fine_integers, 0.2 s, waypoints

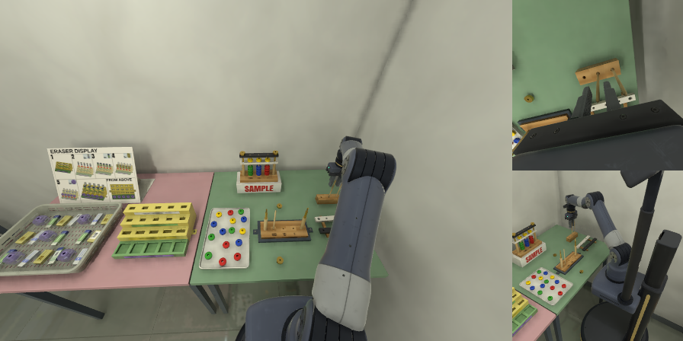R 617 -259 134, 0 1 -100, 1 -100 -1, 25. Base. Camera 27 150 739, 76 -2 -65, -3 -100 0
61732,-25899,13437,-31320,-154,53,2484,0,0,0

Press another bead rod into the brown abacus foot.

61737,-25904,12947,-31330,-151,23,2484,9,-10,2
